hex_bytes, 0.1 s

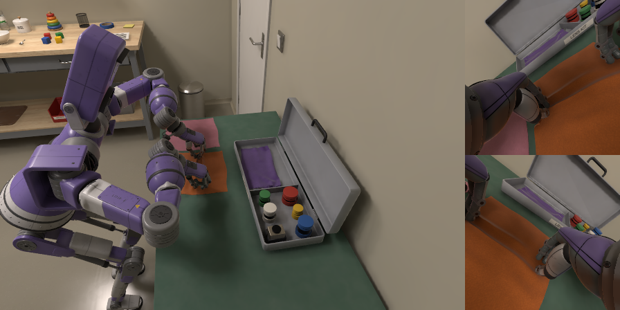R -130 798 776, 3 100 1, 99 -3 12, 10, tips 15 33 124, 24 58 125, 6 59 125, -10 41 66. L -152 799 955, 4 100 0, -99 4 -12, 0, tips 17 -37 123, 23 -51 125, 6 -50 125, -10 -41 65. Base. Camera 1613, 0 64 77, 100 0 0

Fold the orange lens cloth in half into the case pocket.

7FE7FE7FA800800800F7F8018168007F47E28028007E0801800800800800803805800800800FFF8007ED7FA80080F7FA80180D7F4800800800800800800
